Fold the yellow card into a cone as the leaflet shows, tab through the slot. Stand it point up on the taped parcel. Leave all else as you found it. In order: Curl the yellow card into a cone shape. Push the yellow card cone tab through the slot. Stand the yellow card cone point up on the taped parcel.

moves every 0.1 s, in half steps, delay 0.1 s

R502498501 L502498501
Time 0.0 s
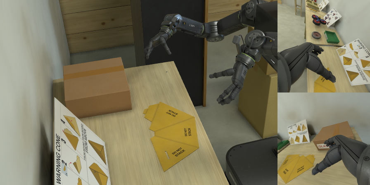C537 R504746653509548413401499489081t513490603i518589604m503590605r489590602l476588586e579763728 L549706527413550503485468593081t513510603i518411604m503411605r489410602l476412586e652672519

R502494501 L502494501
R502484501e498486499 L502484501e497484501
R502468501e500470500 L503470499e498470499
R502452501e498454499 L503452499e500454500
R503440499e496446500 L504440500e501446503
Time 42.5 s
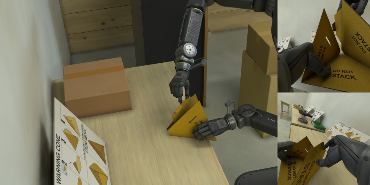C537 R526754573510592462453471417024t513514604i512564605m505537562r491533555l482533550e556684667 L539782557425565513558555561041t515484601i518430605m503431605r490430602l477428592e644760518

R505510485500460510500
R502510486498458510500
R502510486498458510500 Lt488516500
R505510485498460510500e494538477
R507510485507466509500e487512469
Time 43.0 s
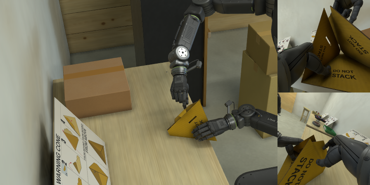C537 R527756570514593467483469406024t513514604i512564605m505537562r491533555l482533550e556697665 L539782557425565513558555561041t515484601i518430605m503431605r490430602l477428592e644760518

R508510487513472508500e483492467 Lt488516499
R510510490521478508500i501501500
R512514490523480506500i502502500
R515518493525480506500
R517520495523480506500
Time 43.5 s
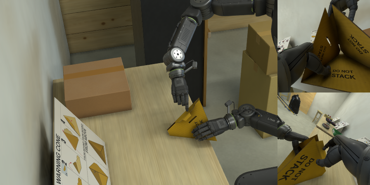C537 R528757568514597479503479402023t513514604i512562604m505537562r491533555l482533550e553693658 L539782557425565513558555560041t514484601i518430605m503431605r490430602l477428592e644760518

R514516498517486505500i502503500
R514512502510494504500 L500512498
R511510506504500503500 Lt488516499
R509508506500504502500i501499501
R508508503
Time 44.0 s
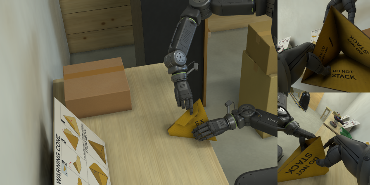C537 R531761569512599489511488401025t513514604i513568605m505537562r491533555l482533550e552691656 L539782557425565513558555561041t514484601i518430605m503431605r490430602l477428592e644760519

R506506499502502502500i501497501 Lt487516500
R506506499502502502500
R506506499500504502500i500496500
R506508501500504500500
R508510503502504500500i500496500
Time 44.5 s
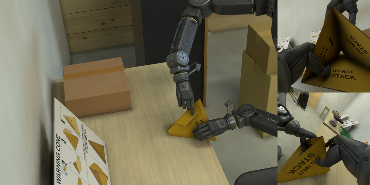C537 R532761569510599488508488401025t513514604i513567605m505537562r491533555l482533550e552691657 L539781557425565513558555561041t514484602i518430605m503431605r490430602l477428592e644760519

R508510503i501495500
R508510503500502500500
R506510503500502500500i502493500
R506510503
Ri503492500
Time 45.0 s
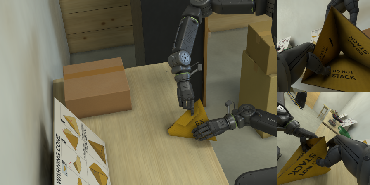C537 R532762569509599487506487401026t513514604i511568605m505537562r491533555l482533550e553691658 L539781557425565513558555561041t514484602i518430605m503431605r490430602l477428592e644760519

Ri503491500
Ri503490500
Rt500502500i502496500
Rt499504500i501499500
Rt500504500
Rt500504500i501499500 Lt487516499
Rt500503500i501499500
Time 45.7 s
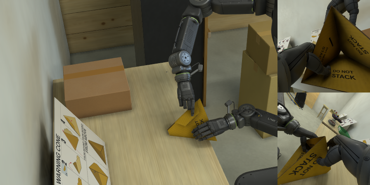C537 R533762570509599488506487401022t513519604i511571605m505537562r491533555l482533550e553691658 L539781557425565513558555561041t514484602i518430605m503431605r490430602l477428592e644760519

Rt500501500i502496501
Rt500505499i502490500m500500499r500501499l500500499
Rm500500498r500501498l500500498
Rm500500497
Rr500500498l500500498
Rm500500498r500500498
hold
Rm500500499
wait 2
R500502498504496499500t500501500i501496500
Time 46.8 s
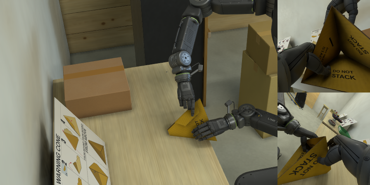C537 R533762569509599488506487401020t513521604i511570605m505537558r491534552l482533547e553691658 L539781557425565513558555561041t514484602i518430605m503431605r490430602l477428592e644760519

R497500493504492499500t500499500i500499500
R495498491504492499500t500501500
R495496493502494498500t500501500
R494496497498496498500t500501500 Lt488516499
R496496501496498497500
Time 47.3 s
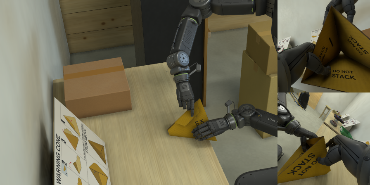C537 R532761568511599490510489401020t513521604i511570605m505537558r491534552l482533547e552691656 L539781557425565513558555561041t514484602i518430605m503431605r490430602l477428592e644760519

R495496503
R495496503498498498500
hold
hold
hold
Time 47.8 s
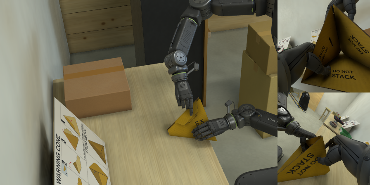C537 R531761569513599488511487401020t513521604i511571605m505537558r491534552l482533547e552693657 L539781557425565513558555561041t514484601i518430605m503431605r490430602l477428592e644760519

hold
hold
Ri501498500
R502502500
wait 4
R502500502498504500500i500497501
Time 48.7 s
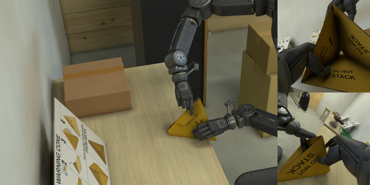C537 R531761569513599488511487401020t513521604i511570605m505537558r491534552l482533547e552693657 L539781557425565513558555561041t514484601i518430605m503431605r490430602l477428592e644760519

R503502505498508502500e504492513
R503502507
R503504507
R503504505i501497500
R503506505i501496499
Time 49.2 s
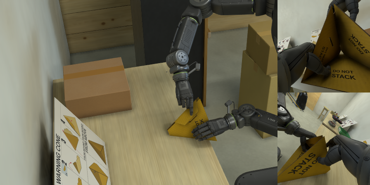C537 R532761570511598487507486401020t513521604i511571605m505537558r491534552l482533547e553692659 L539781557425565513558555561041t514484601i518430605m503431605r490430602l477428592e644760519

R504506503
R504506503502500500500
R506506501
R506506501502502502500
R508506501502502502500
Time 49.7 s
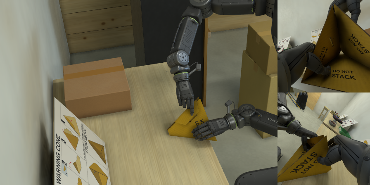C537 R532762571511599487507486401020t513521604i511570604m505537558r491534552l482533547e553692659 L539781557425565513558555561041t514484601i518430605m503431605r490430602l477428592e644760519

R508506501
R506506501502500500500
R504506501502500500500m500499500
R504504503
R504504503i500495500
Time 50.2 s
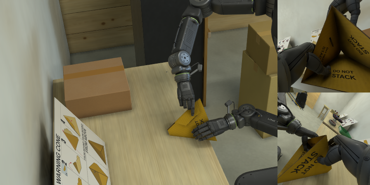C537 R533763570510599488506487401020t513521604i511571604m505537558r491534552l482533547e553691659 L539781557425565513558555561041t514484601i518430605m503431605r490430602l477428592e644760519

hold
Rm500499500
Rt500500501i502497501m500499504r500500504l501500503 Lt487516499
Rt500502500i502493501r500500503
Rt501508498i503487500m500500501r500500501l501500501
Rt501515496i502480498m500500498r500500498l500500498
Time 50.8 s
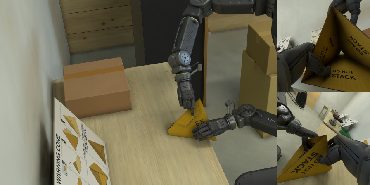C537 R533762571510599488506487401019t513522604i512570605m506536561r491534555l482533550e553691659 L539781557425565513558555561041t514484601i518430605m503431605r490430602l477428592e644760519

Rt501514496i502481497
Rt501512496i502480496m500500497r500500498
Rt502512496i503480496r500500498l501501498
Rm500500497r500500498
Rr500500498l501501498
Rm500500498r500500498l500500498
hold
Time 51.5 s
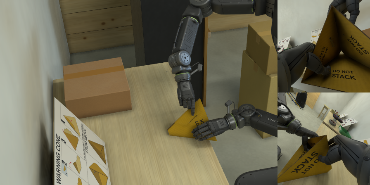C537 R533763571510599488506487401012t512527603i512568605m506537555r492534550l482534545e553691659 L539781557425565513558555561041t514484601i518430605m503431605r490430602l477428592e644760519

Rm500500498r500501498l500500498
Rt502510497i502482497 L500510498
Rt502508498i502485498m500501498r500501498l500501499 L501496496
Rt502506498i502487498r500501499 L503482496
Rt501505499i501488499 L515480494
Rt501504499i501489499r500501499 L534484494
Rt501503499 L561490486t495507499
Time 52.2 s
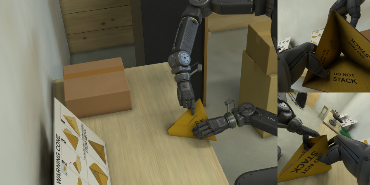C537 R533763571510599488506487401014t513527603i512568605m506538553r492535548l482535543e553691659 L539779556425565513558555560052t505495602i518430605m503431605r490430602l477428592e646760518

Ri501490499 L587492480t499505499
L607490478t502503500e581480453
L611488479t507497502
L580490485t509493503
Ri501492500m500500501 L542496493t508492503
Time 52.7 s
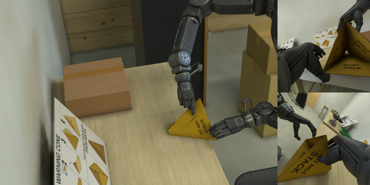C537 R533763571510599488506487401014t513526603i512567605m506538553r492536547l482535543e553691659 L559776552425565512558555560056t506499602i518430605m503431605r490430602l477428592e662756509

Rt501504500r500500501
Lt502497501
Rt500504500i501492499
Rt500503499i501494499 L503496494t500502500i500497500m500496500r500497500l500497500
R500502500t500501500i500498500 L499482471500498500500t500508500i500491500m500491500r500491500l500495499
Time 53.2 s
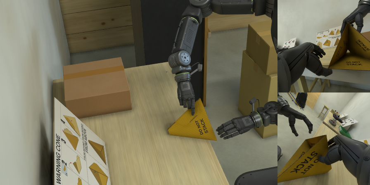C537 R533763571510599488506487401015t513526604i512568605m506538554r492536548l482535543e553691659 L562776552425565512557555560050t512492604i518430605m503430605r490430602l477427592e663756509

R498500500t500499500i500501500 L496464442500496500500t500510500i500490500m500489500r500489500l500493498
R489490496t500498500i500501500 L492448417500494500500l500493497
R479480494502498500500t500497500i500502500 L490440403500492500500l500494498
R466476486513490498500t500496500i500503500 L489436397500492502500e500468427
R459478479523480494500t500485501i500508500m500499504r500500501l500499503 L489436397500492502500e497464424
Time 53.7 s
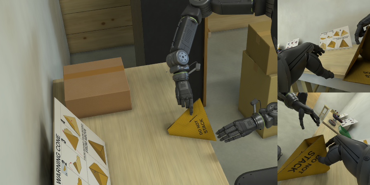C537 R529760570511599490508490401019t513523604i512570605m506538554r492536548l482535543e552690657 L560766535425565509555555563070t512502604i518420605m503419605r489419602l477420590e665751497

R454482472532472491500t500480501i500512500m500499506r500497503 L490440403500492502500e496462428
R454482472532472491500t499480501i500511500m500499506r500497504l501498503 L493446413500492500500e496464438
R469486480523480494500i500506500m500500505l501498503 L496464442l500499500
Rt500493500i500499500r500500502
Ri500497500r500500502
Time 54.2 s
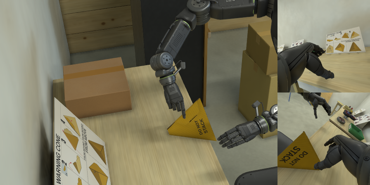C537 R521757566517598512525507403047t512500605i512582605m506537561r492533552l482532548e548689638 L558756518424565506553555565070t512502604i518420605m503419605r489419602l477419589e664744485

Rl500500501
Rr500500502
hold
Rl500500501
R502498500r500501501
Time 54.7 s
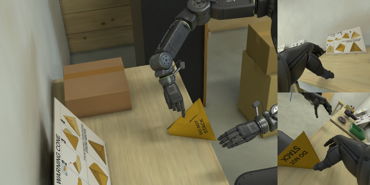C537 R521757566516598512525508403047t513499605i512580605m506537562r492533554l482532549e548689638 L558756518424565506552555565070t512502604i518420605m503419605r489419602l477419589e664745485

Rl500501501 L502500500
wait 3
Ri501500500m500500501
Rt500498499i502503500m499501510
Rt500495499i505506499m498509527
Rt500492499i505507500m499533540
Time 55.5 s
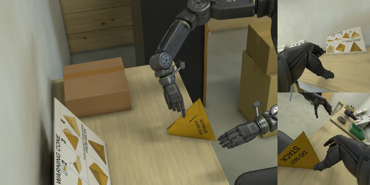C537 R521757566516598512525508403050t513497604i514583605m505537573r492534555l482533550e548688638 L558756518424565506552555565070t512502604i518420605m503419605r489419602l477419589e664744485

Rt500492499i505506499m500550533
Ri503504499m501539517
Rm502526503
Ri501501500
hold
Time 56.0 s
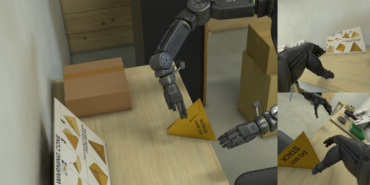C537 R521757566516598512525508403081t513489603i520589604m505587606r492534555l482533550e548688638 L558756518424565506552555565070t512502604i518420605m503419605r489419602l477419589e664744485

R506508501504496499500t500505501i500490501m500492499
R514524498513492496500t500511501i500485501m500489499
R523538498519486495500t500513501m500489500
R525544496521484494500t500506501i501500500m500499500e500512443
R527542499519486495500t500516500i500495500m500493500r500500499l500500499e502516456
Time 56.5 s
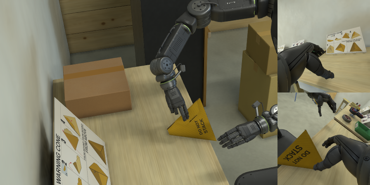C537 R524763566518596522531516406063t513501605i520576605m506578605r492534555l482533550e548691632 L558756518424565506552555565070t512502604i518420605m503419605r489419602l477419589e664744485

R528536501t500503500i500498500m500496500r499500500l500500501e500510474
R528528505506496499500t500511500i499492500m500494500r500500499l500500499e501510494
R523520506t500496499i500501500m500500501r500500501l500500501
R517514507m500501500
hold
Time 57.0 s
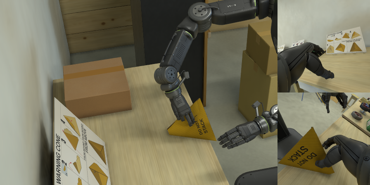C537 R529769567518594528535520409054t513507605i520573605m505574606r492534555l482533550e548692630 L558756518424565506552555565070t512502604i518420605m503419605r489419602l477419589e664745485

Ri500501500
Rt500499500
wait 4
R502498502
hold
hold
Rt500506500i500496500m500495500
hold
Rt500506500i500496500m500495500
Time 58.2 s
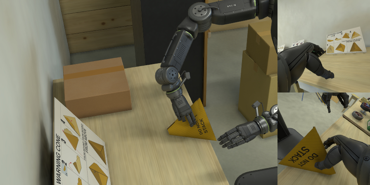C537 R529769567518594528535520409051t513508604i520572605m505571605r492534556l482533550e548692630 L558756518424565506552555565070t512502604i518420605m503419605r489419602l477419589e664745485

Rt500505500i500495500m500495500
Rt500505500m500495500
Rt500499500i500501500m500495500
Rt500499500i500501500m500495500
Rm500495500
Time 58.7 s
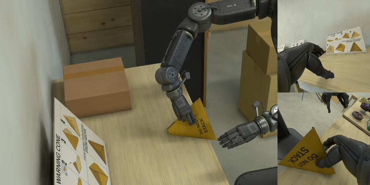C537 R529769567518594528535520409046t513509604i520571605m505564605r492534556l482533550e548692630 L558756518424565506552555565070t512502604i518420605m503419605r489419602l477419589e664745485

Rm500495500
Rt500504500i500499500m500499500
Rt500509500i500496500m500498499r500500499l501500499
Rr500500497l501500498
Ri500496500m500496499
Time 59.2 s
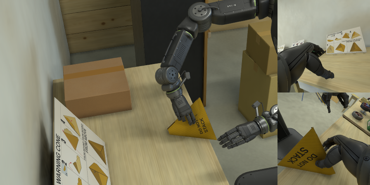C537 R529769567518594528535520409042t513511605i520569606m505563605r492534555l482533550e548692630 L558756518424565506552555565070t512502604i518420605m503419605r489419602l477419589e664745485

Rt500508500m500494499l500500498
Rt500508499i500496500r500500498l500500498
hold
Ri500497500
hold
R504498503
R504494503
R502490502
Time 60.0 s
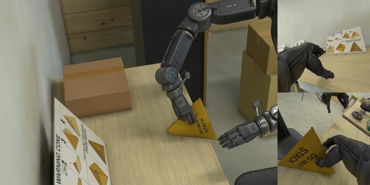C537 R530769567518594528535520409040t513512605i520567606m506562605r492534552l482533547e548692630 L558756518424565506552555565070t512502604i518420605m503419605r489419602l477419589e664745485

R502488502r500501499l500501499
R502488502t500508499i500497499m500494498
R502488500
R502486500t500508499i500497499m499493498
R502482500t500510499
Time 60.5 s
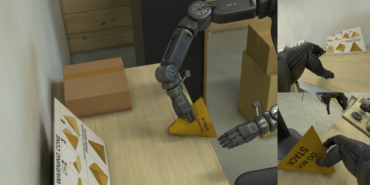C537 R530767567518594528535520409036t513514604i520564605m506561605r492535551l482534546e548691631 L558756518424565506552555565070t512502604i518420605m503419605r489419602l477419589e664745485

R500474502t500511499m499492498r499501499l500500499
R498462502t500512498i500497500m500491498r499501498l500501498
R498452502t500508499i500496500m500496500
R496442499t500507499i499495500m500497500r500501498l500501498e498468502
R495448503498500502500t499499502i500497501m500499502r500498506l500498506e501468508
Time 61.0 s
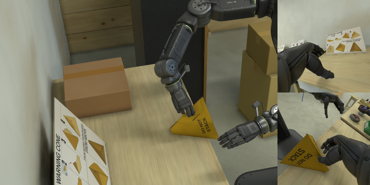C537 R529758567518594528535520409017t513527603i520560605m505552604r491536549l482535544e548686633 L558756518424565506552555565070t512502604i518420605m503419605r489419602l477419589e664745485

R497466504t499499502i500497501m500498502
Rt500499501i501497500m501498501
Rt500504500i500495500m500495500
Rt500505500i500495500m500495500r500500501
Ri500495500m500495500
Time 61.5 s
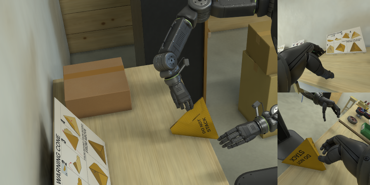C537 R528754567518595527535520409010t513528604i520554605m505547605r491534555l482533550e548683634 L558756518424565506552555565070t512502604i518420605m503419605r489419602l477419589e664745485

Rt500504500i500495500m500495500
Rt500504500i500495500m500496500
Rt500499500i500499500m500503500
R502504502t500491500i500506500m500513500
R502512502t500485500i500512500m500515500
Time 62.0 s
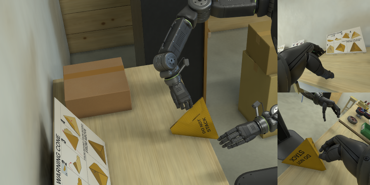C537 R528754567518595527535520409006t513530605i520550605m505547605r491534555l482533550e548683634 L558756518424565506552555565070t512502604i518420605m503419605r489419602l477419589e664745485

R504518503t500482500i500516500m500516500
R504522501500498500500t500481500i500518500m500519500
R504524501t500485500i500515500m500517500
R502526500
R502526502
